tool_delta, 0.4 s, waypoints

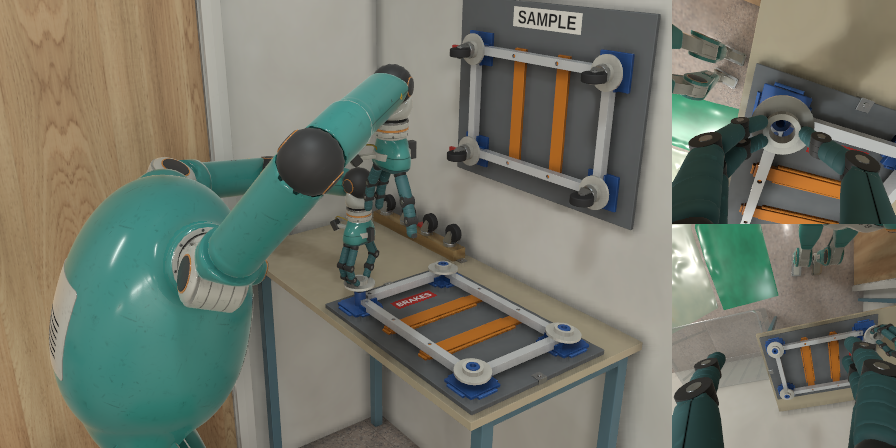R 86 500 1267, 0 100 0, -40 0 92, 126, tips 0 -75 146, 12 74 147, -12 74 147. L 35 798 1631, 0 100 -1, 68 1 74, 33, tips 0 25 145, 12 -25 146, -12 -25 146. Base. Camera 1691, -1 38 93, 100 3 0

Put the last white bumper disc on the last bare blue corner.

R500500500500500500500 L497497523500500500486t500484494i500515496m500513496
